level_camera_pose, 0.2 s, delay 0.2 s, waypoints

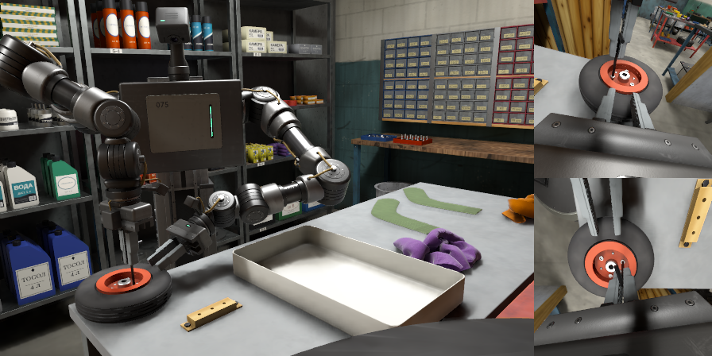R -296 354 819, 0 100 -1, 83 -1 -56, 4. L -262 396 889, -66 39 -64, -70 0 72, 28. Base. Camera 460, -1 23 97, 100 3 0
R426588455500600499583499444004 L435599472434539436430500572028 B500500500

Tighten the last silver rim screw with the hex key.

R426589455500600500512500401000 L435601472434539436430500572028
